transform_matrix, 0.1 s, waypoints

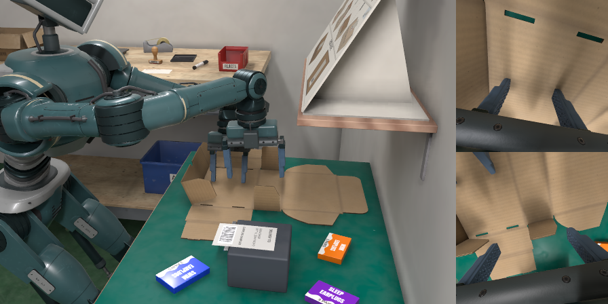R 552 -123 103, 8 1 -100, 100 0 8, 110. L 469 11 17, 1 -28 -96, 100 2 0, 69. Base. Camera 629 -1094 568, -13 91 -39, 99 14 -1
right matrix: -0.001 0.997 0.083 0.552 1.000 0.000 0.010 -0.123 0.010 0.083 -0.997 0.103; gripper: 0.110
left matrix: -0.017 1.000 0.007 0.469 0.961 0.019 -0.277 0.011 -0.277 0.002 -0.961 0.017; gripper: 0.069
base: 0.000 0.000 0.000

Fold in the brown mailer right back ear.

right matrix: 0.002 0.995 0.099 0.559 1.000 -0.003 0.009 -0.124 0.010 0.099 -0.995 0.084
left matrix: -0.022 1.000 0.008 0.470 0.963 0.024 -0.268 0.011 -0.268 0.002 -0.963 0.001; gripper: 0.070
